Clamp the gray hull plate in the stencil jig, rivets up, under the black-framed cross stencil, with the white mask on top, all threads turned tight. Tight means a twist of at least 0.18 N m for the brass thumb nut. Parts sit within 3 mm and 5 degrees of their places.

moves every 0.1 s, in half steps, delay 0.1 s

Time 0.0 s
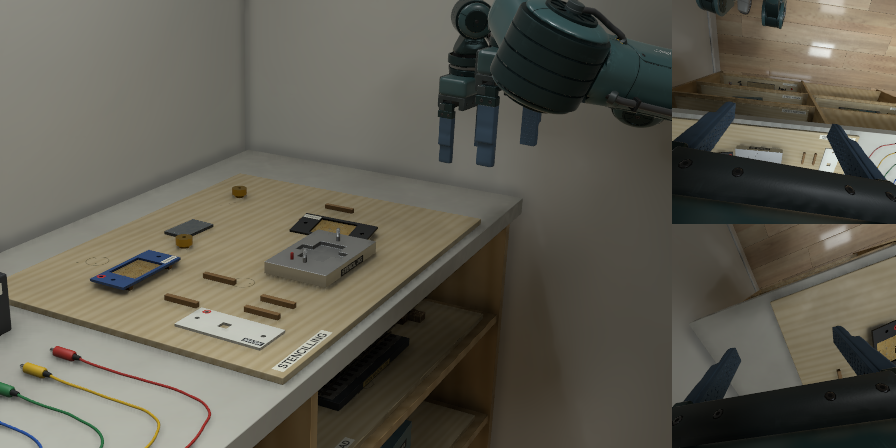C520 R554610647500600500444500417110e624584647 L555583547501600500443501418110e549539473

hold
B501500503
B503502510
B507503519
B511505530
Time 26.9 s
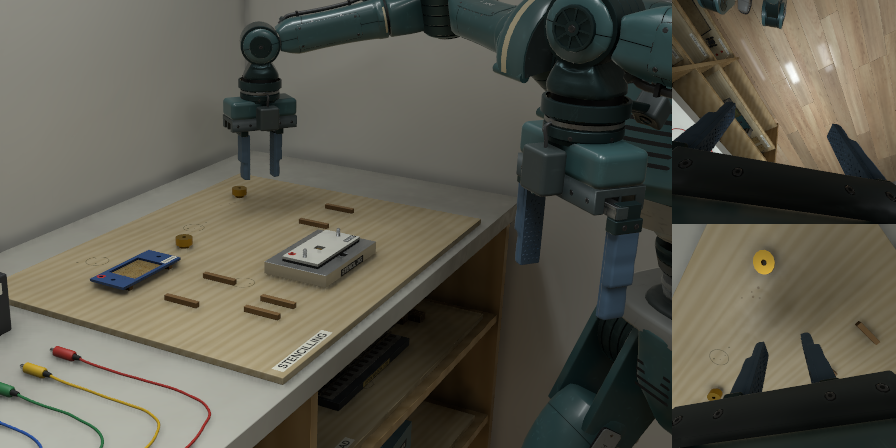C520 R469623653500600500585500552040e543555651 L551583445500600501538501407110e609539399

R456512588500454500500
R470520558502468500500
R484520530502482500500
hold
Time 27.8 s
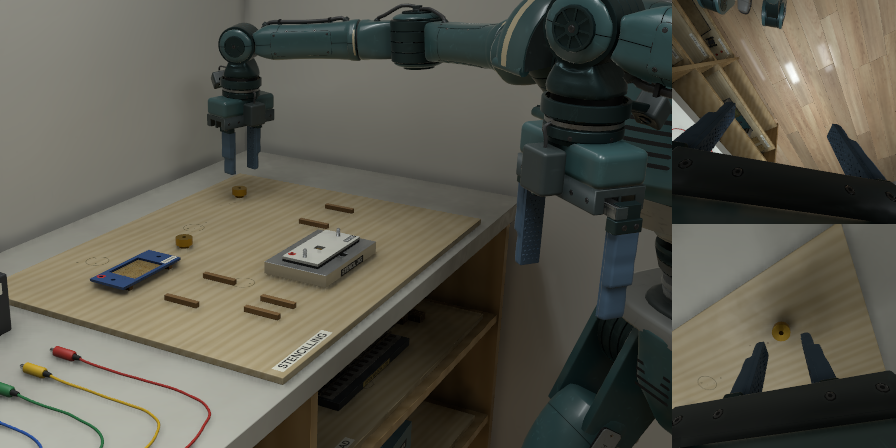C520 R462627667500600500570500572040e533565646 L550583445500600501538501407110e609539399

R494546498
R496544498502502500500
R498534500
R500522500
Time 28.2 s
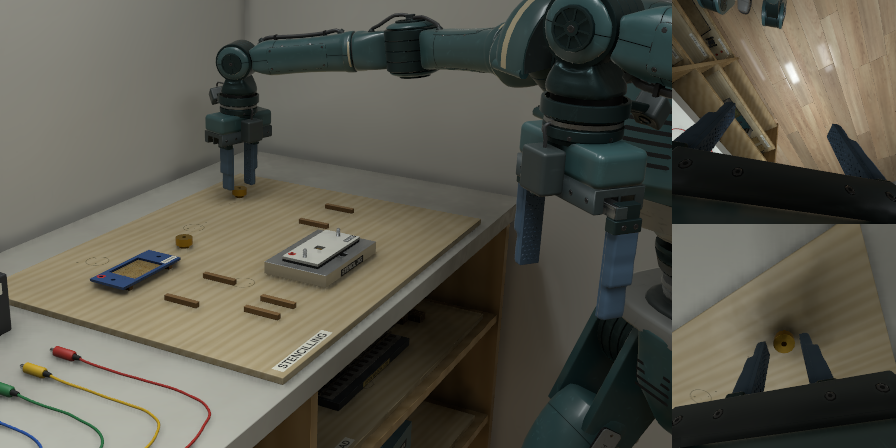C520 R461636667500600500570500571037e531569644 L550583445500600501538501407110e609539399

R500510500
hold
R500500500
R500500500500500500480
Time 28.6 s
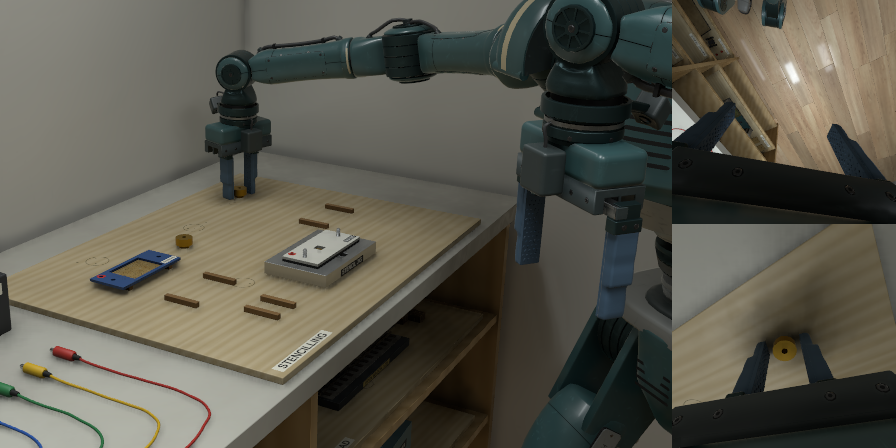C520 R461638667500600501570500571037e531569644 L550583445500600501538501407110e609539399

hold
hold
hold
hold
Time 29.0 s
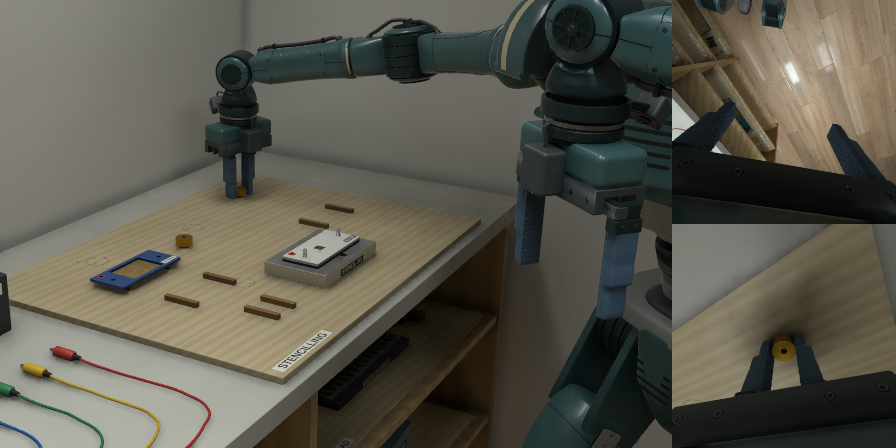C520 R461638667500600501570499571025e531569644 L550583445500600501538501407110e609539399

hold
R500468500
R502436492500496500490
R514426462500480500500
R528440422500462500500
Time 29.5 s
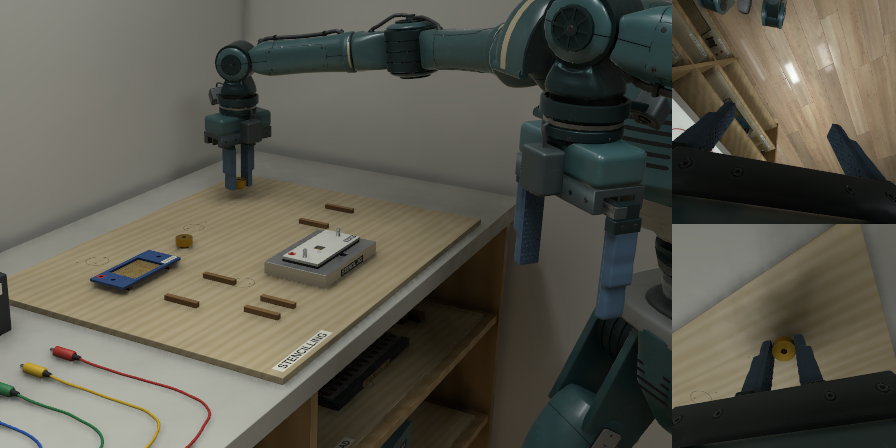C520 R461630666500600501569499573024e535564647 L550583445500600501538501407110e609539399

R539466396500448500500
R545486382498442498500
R545498378498440498500
R543498376498440498500
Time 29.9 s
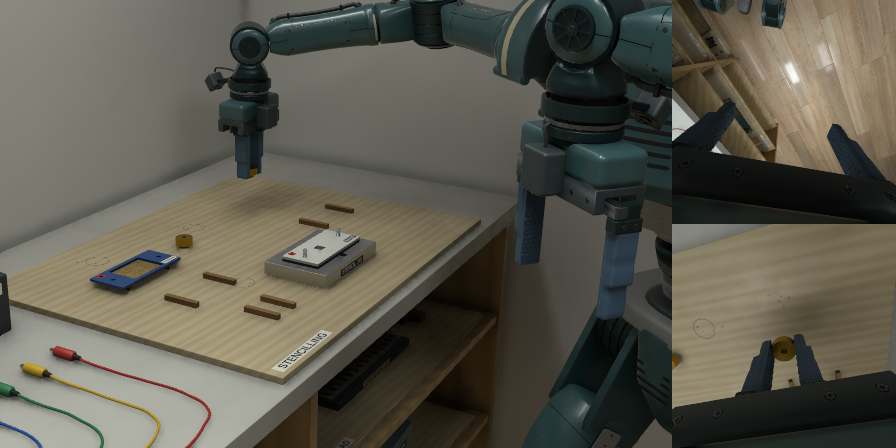C520 R469623644500600501537499593024e544554652 L551583445500600501538501407110e609539399

R545498376498440498500
R545498378498440500500
R545498378498440500500
R543498378498442498500
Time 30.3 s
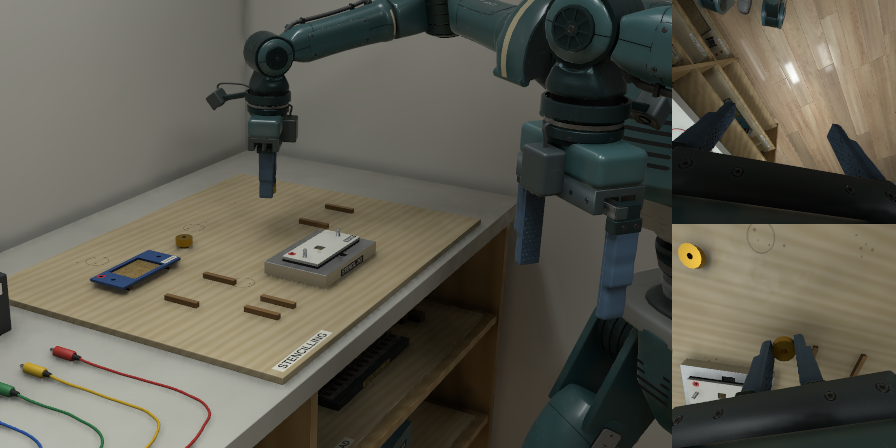C520 R479623619500600501495499600024e544552652 L550583445501600501538501407110e609539399

R543498376500442498500
R541498378500442500500
R541502384498444500500e456548476
R537506398498450500500e456546470
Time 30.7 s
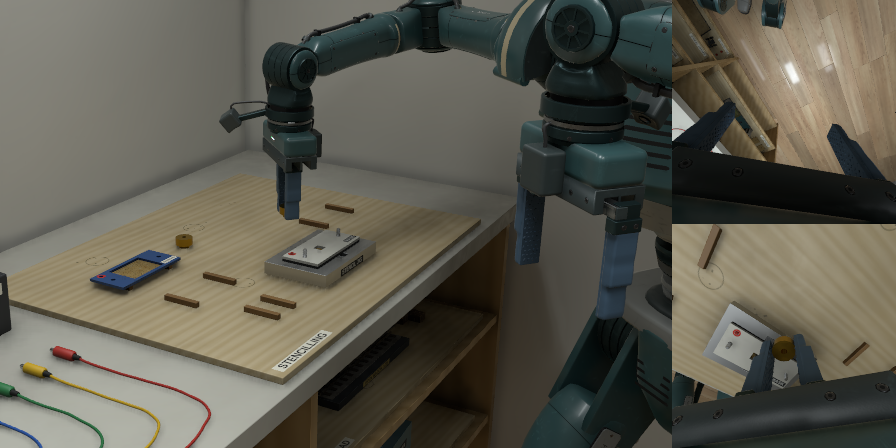C520 R488622593500600501454499589024e537562648 L550583445500600501538501407110e609539399

R526516432500466500500e466536474
R514528464500482498500e480524484
R504522488
R500508498
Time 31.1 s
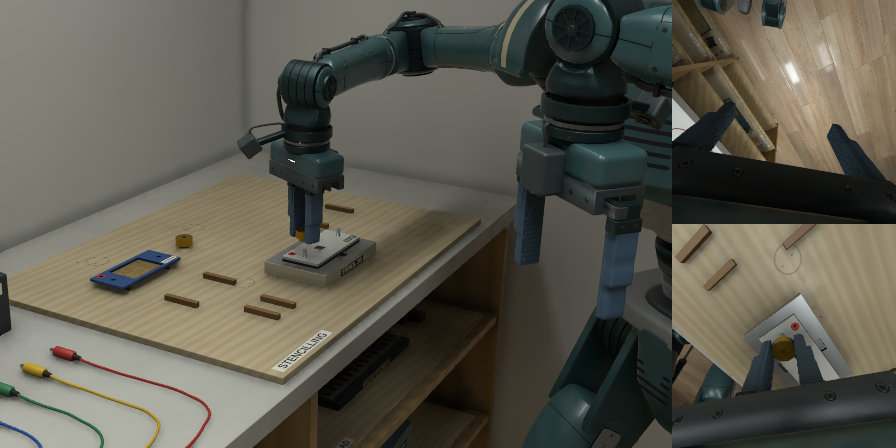C520 R493626581500600500436500577024e532567645 L550583445500600501538501407110e609539399

hold
R502500500500500500500
hold
R500502502
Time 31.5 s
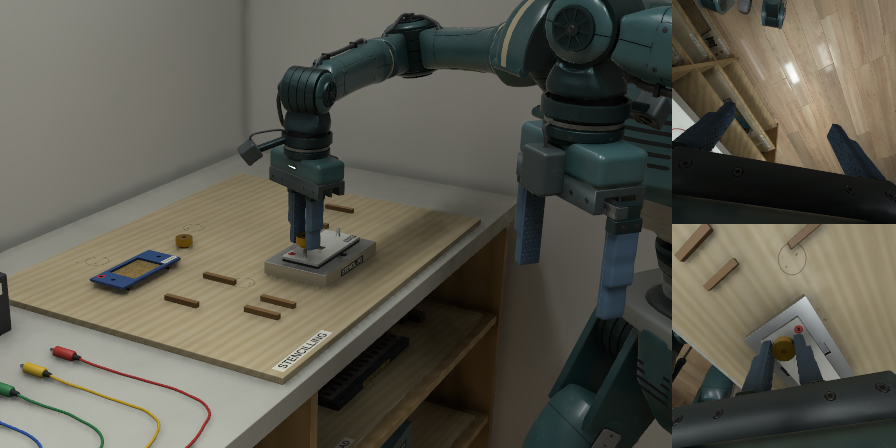C520 R493627580500600500436500577024e532567645 L550583445500600501538501407110e609539399

R500504502
R500506502500500502500
R500508500
R500510500
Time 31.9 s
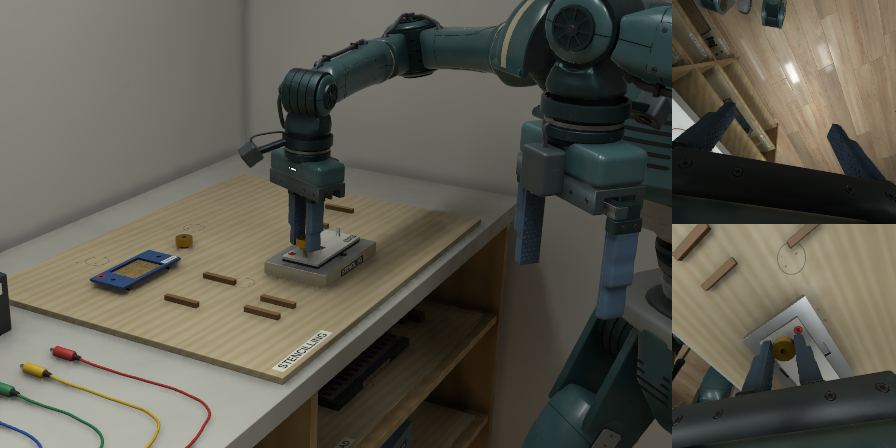C520 R493628581499600500436499577024e532567645 L550583445500600501538501407110e609539399

R500512500
R500512500
R500508500
hold
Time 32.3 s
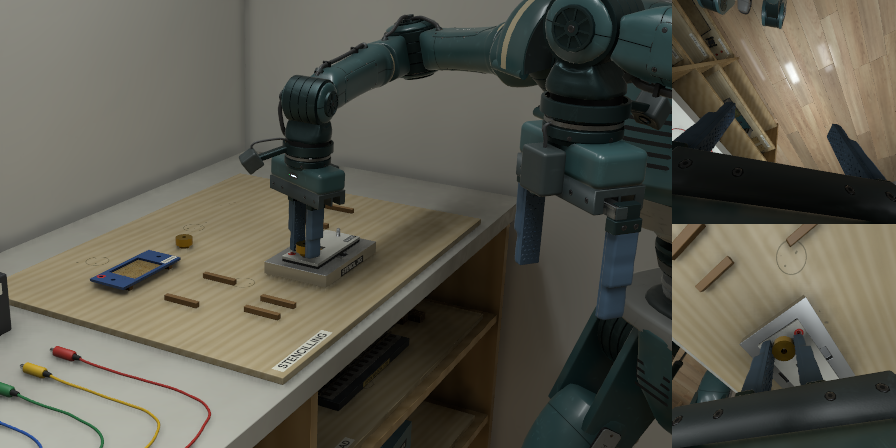C520 R493630581499600500436499577024e532567645 L551583445500600501538501407110e609539399

R500504500
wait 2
R500504500500548500500
R500504500498596500500
R500504500498620500500
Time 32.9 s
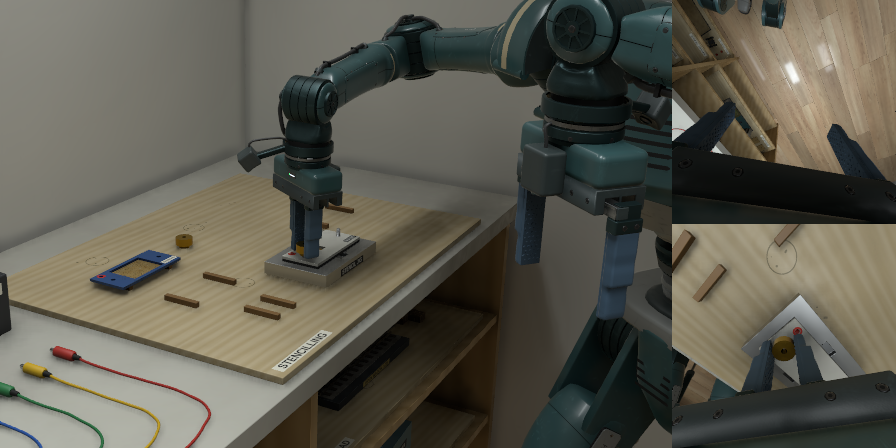C520 R493630581499600500464499593024e532568645 L551583445500600501538501407110e609539399

R500504500498622500500
R500504500498622500500
R500504498498622500500
R500502498498622500500
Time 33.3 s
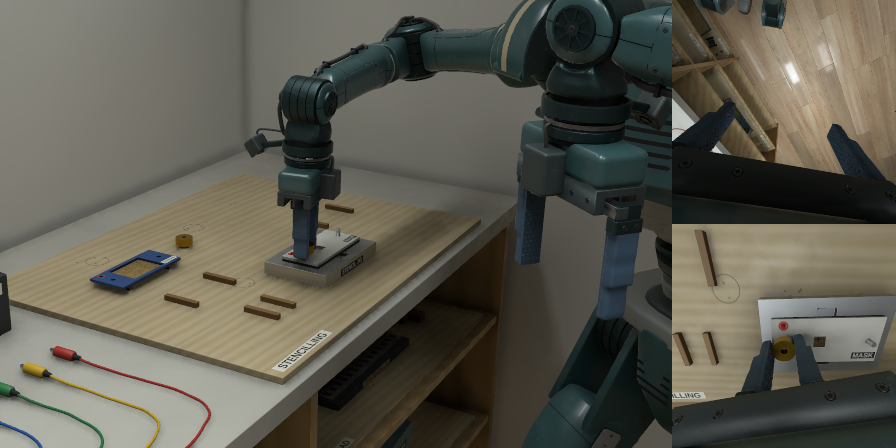C520 R493630581499600500548500588024e532568645 L551583445500600501538501407110e609539399

R500502498498622500500
R500502498498622500500
R500502498498622502500
R500502498498622502500
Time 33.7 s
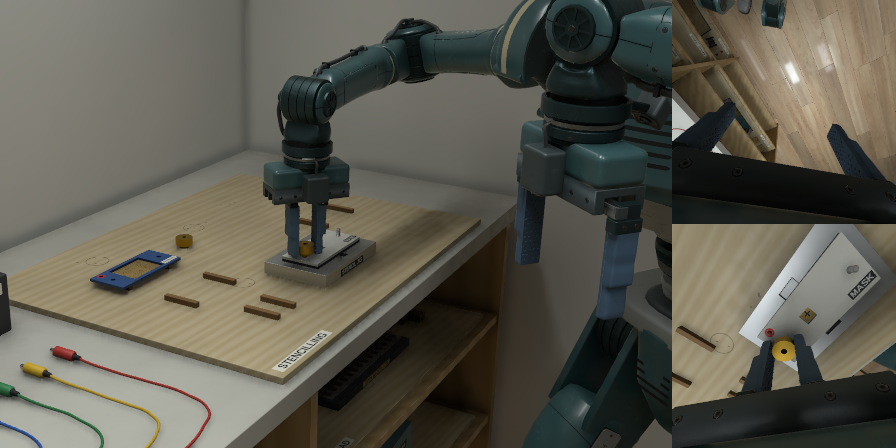C520 R493630581500600500598500520024e533569645 L551583445500600501538501407110e609539399

R500502498498622502500
R500502498498622502500
R500502498498622502500
R500502498498624500500
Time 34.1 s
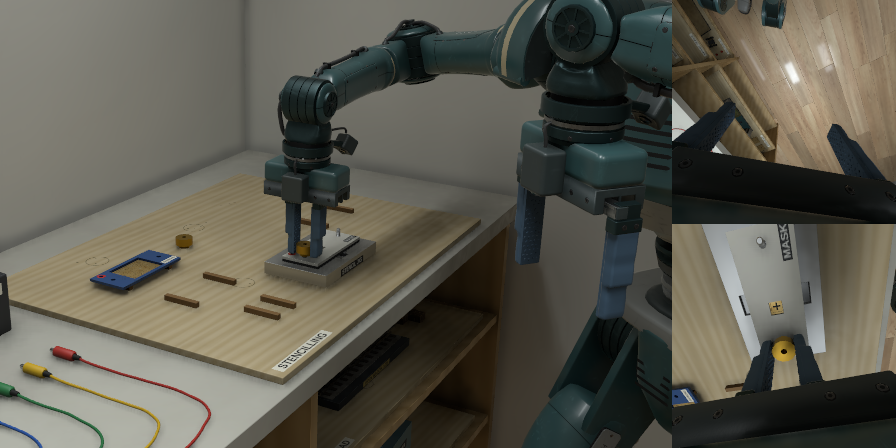C520 R493630581499600500579501438024e533570645 L551583445500600501538501407110e609539399

R500502498498622500500e498500498
R500502498498622500500
R500502498498622502500
R500502498498622502500
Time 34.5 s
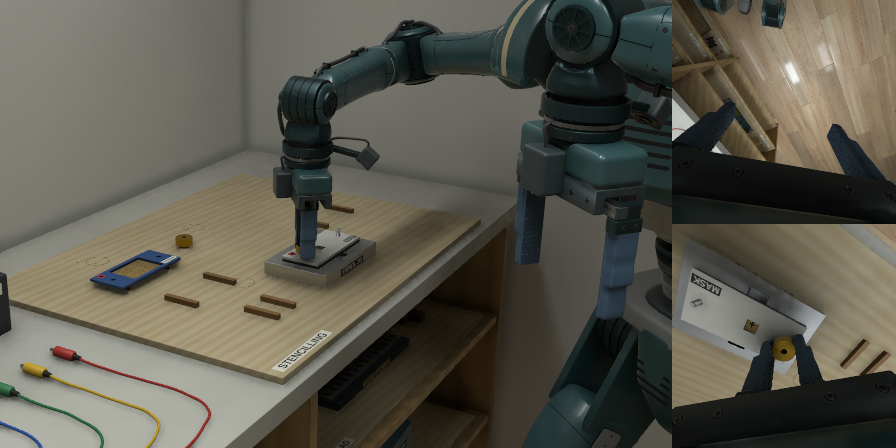C520 R493630581499600501502501400024e533570645 L551583445500600501538501407110e609539399

R500502500498620500500
R500502500498622500500
R500502500498622502500
R500502500498622502500
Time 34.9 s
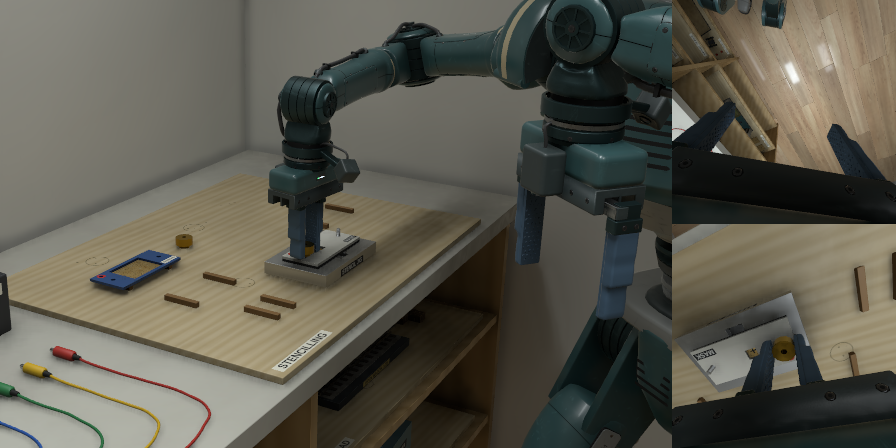C520 R493630581500600501425500434024e533571645 L551583445500600501538501407110e609539399

R500502498498622502500
R500502498498622500500e498496500
R500502500498606500510
R500502500500526500508
